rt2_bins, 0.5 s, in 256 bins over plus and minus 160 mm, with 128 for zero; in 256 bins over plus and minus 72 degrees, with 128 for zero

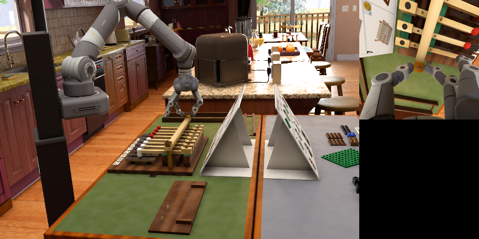R 512 -94 139, 0 0 -100, -93 38 0, 24, tips 0 -25 175, 30 98 176, 0 22 178, -30 95 176. Base. Camera -164 -1785 627, 34 90 -27, 93 -37 -6

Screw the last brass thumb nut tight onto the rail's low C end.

0 127 127 129 128 128 207 202 128 122 129 128 128 128 128 135 130 128 128 128 128 128 128
